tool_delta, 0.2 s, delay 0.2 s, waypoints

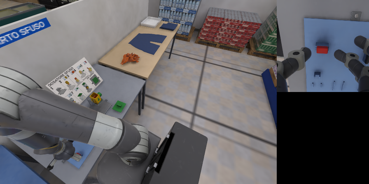R -419 827 131, 0 100 0, -90 0 43, 44, tips 0 -35 176, 30 67 179, 0 33 178, -30 67 178. Camera 908, 0 79 62, 100 0 0

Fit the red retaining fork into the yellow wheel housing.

R499499528500500500500t500500500i500500500m500500500r500500500
